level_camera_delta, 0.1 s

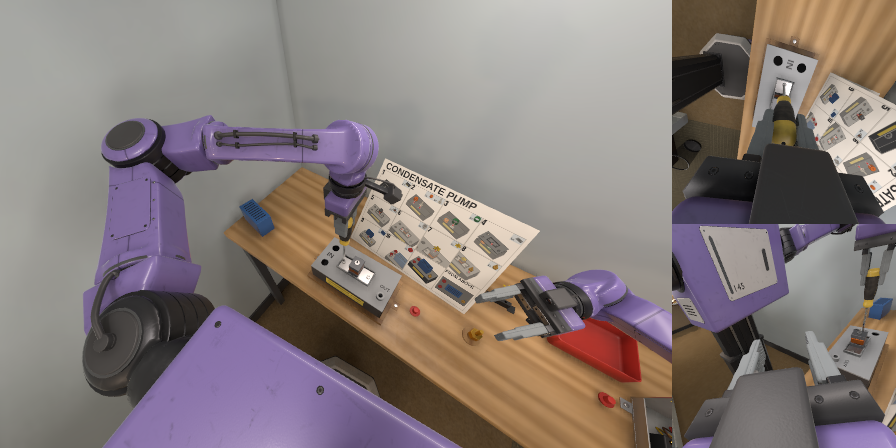R 290 428 113, -98 5 -17, -17 0 99, 56. L 22 423 315, 0 100 0, 49 0 87, 28. Base. Camera 688, 0 80 60, 100 0 0

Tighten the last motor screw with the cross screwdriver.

R500500500 L500498500500457500472 B500500500
